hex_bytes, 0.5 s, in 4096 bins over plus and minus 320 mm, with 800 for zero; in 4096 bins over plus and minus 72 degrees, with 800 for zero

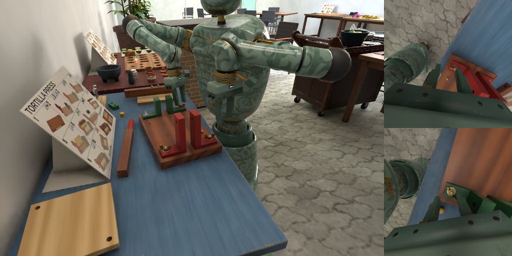R -66 412 940, 14 98 -11, -60 0 -80, 38. L 96 340 650, 0 100 0, -81 0 -58, 36. Base. Camera 483, -2 51 86, 100 3 0

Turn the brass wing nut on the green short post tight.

89874481F800800800A82800800800800800800AC8800800800
